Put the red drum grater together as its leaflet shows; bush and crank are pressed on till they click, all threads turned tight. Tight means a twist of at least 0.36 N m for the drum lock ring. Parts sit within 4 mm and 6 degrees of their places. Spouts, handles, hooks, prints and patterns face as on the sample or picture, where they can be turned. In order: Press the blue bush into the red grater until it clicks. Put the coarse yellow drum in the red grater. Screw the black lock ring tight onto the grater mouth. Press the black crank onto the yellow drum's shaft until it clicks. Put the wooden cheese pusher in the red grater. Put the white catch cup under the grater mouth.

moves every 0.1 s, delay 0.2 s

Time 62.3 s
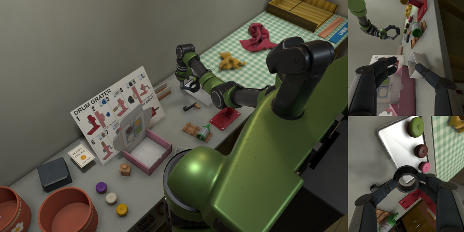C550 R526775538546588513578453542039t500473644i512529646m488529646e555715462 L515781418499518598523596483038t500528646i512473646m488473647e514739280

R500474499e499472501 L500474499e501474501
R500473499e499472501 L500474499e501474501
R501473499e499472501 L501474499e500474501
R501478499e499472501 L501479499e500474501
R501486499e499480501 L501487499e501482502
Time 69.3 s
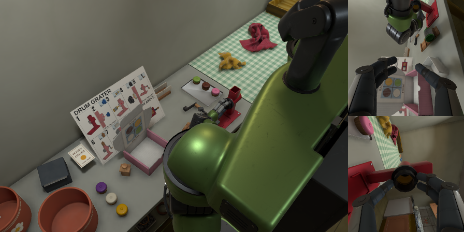C550 R566776499569499573491401507048t500466646i512530646m488530646e584731405 L515765418499518598523596482038t500528646i512473646m488473647e514723281

R503499502481501481500t500505500
R503499502494501494500t500502500i500499500m500499500
R503499501501500500500t500510497i500494498m500495498
R502499500513500513500t500518495i500488497m500489497
R502499500528500528500t500520493i500487496m500487496
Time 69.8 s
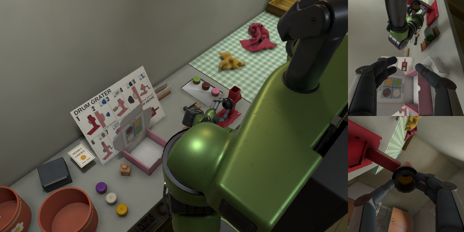C550 R566777500569500572457420541043t500468646i512528647m488528647e578730410 L515765418499518598524596482038t500528646i512473646m488473647e514723281

R501498500539500540500t500520494i500486497m500486497
R501498500545500546500
R501498500546500547500t500519495
R501498499546500547500t500518495i500487497m500487497
R501498499546499546500i500488497m500488497
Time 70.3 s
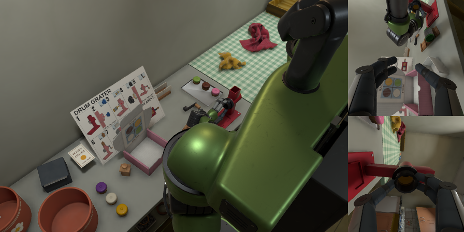C550 R567777500569499572500400499039t500470645i512527646m488526646e587732401 L515765418499518598523596482038t500528646i512473646m488473647e514723281

R501498499545499545500t500516496i500490498m500490498
R500499500534498535500t500508499i500496499m500496499
Rt500501500i500501500m500501500
R500498499t500499500i500502500m500502500
R499499498501500500500t500497500i500503500m500503500
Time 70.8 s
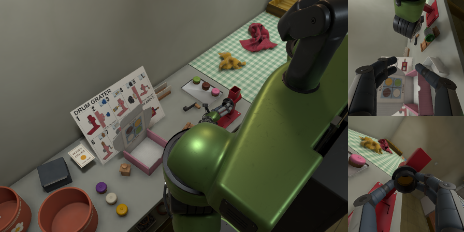C550 R567777500570500572555435447040t500469645i512527646m488527646e594731394 L515765418499518598523596482038t500528646i512473646m488473647e514723281

R499499497490500489500
R499499498476500475500
R500499499463500463500
R499500499457500456500
R499500499454500454500
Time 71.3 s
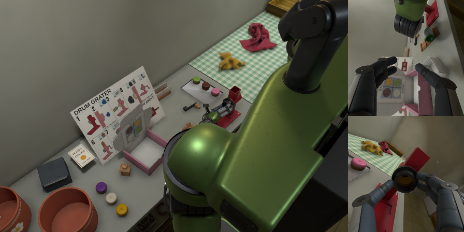C550 R566776499569499572549428452047t500466645i512530646m488530646e594731395 L515765418499518598523596482038t500528646i512473646m488473647e514723281

R499500500453500453500
R500500500453500454500
R500500500454501454500
R501500500464501464500t500505500i500497500m500497500
R502499501479501478500
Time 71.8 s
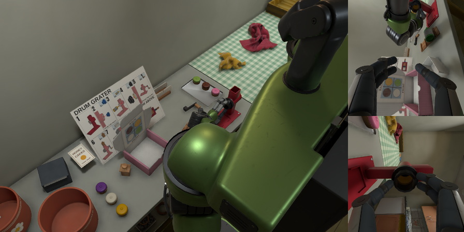C550 R566776499569499573487402511047t500466645i512530646m488530646e584731404 L515765418499518598523596482038t500528646i512473646m488473647e514723281

R503499502m500497500
R503498501499500499500t500505499i500496499m500496499
R502499500510500511500t500516495i500489497m500489497
R502499500525500526500t500526491i500482495m500482495
R501499500537500538500t500524492
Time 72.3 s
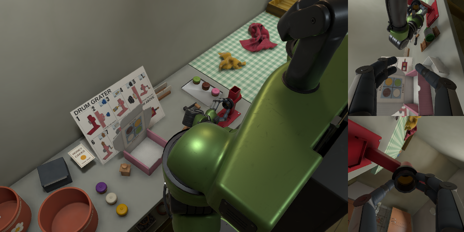C550 R567776500569500573457419540042t500468645i512527646m488527646e578730410 L515765418499518598523596482038t500528646i512473646m488473647e514723281

R501498500544500544500
R501498500546500547500t500522494m500484496
R501498500546500547500t500521494i500485496m500485496
R501498499546499547500t500520494m500486496
R501498499545499546500t500520495i500487497
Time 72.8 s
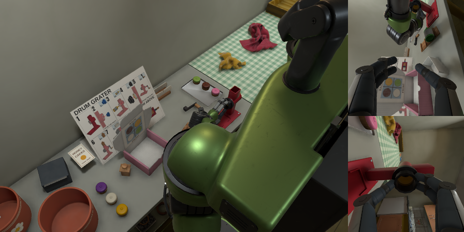C550 R567777500570499572511401488039t500470644i512526646m488526646e589732400 L515765418499518598523596482038t500528646i512473646m488473647e514723281

R500499500536498537500t500510498i500493499m500493499
R500499500522498523500t500501500i500501500m500500501
Rt500499500i500502500m500501500
R501499500503500502500t500497500i500502500m500502500
Ri500502500
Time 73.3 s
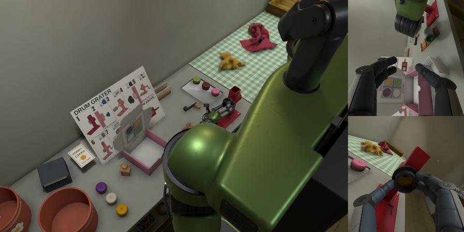C550 R567777500569500572557438446042t500468645i512527646m488527647e594731394 L515765418499518598523596483038t500528646i512473646m488473647e514723281

Rm500502500
hold
Rt500501500
Rt500502500
Rm500501500
Rm500501499
hold
